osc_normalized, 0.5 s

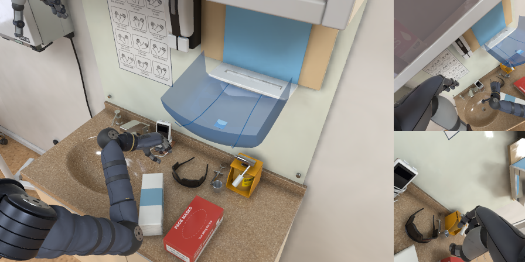R 581 -168 199, 20 -43 -88, 89 -30 35, 23, tips 15 21 125, 15 73 125, 6 43 74, -10 40 66, -22 39 59. L 372 -31 743, 0 0 -100, -100 0 0, 96, tips 15 12 123, 21 -106 124, 4 -106 125, -13 -107 122, -28 -104 102. Camera -34 -695 1042, 63 39 -67, 53 -85 0

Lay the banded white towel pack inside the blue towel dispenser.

[-0.406, -0.052, -0.263, 0.583, -0.244, -0.503, 0.53, 0.000, 0.000, 0.000, 0.000, 0.000, 0.000, 0.000, 0.000, 0.000, 0.000, 0.000, 0.000, 0.000, 0.000, 0.000, 0.000, 0.000, 0.000, 0.000, 0.000, 0.000, -1.00, 0.000, 0.000, 0.000, 0.000, 0.000, 0.000, 0.000, 0.000, 0.000, 0.000, 0.000, 0.000, 0.000, 0.000, 0.000]
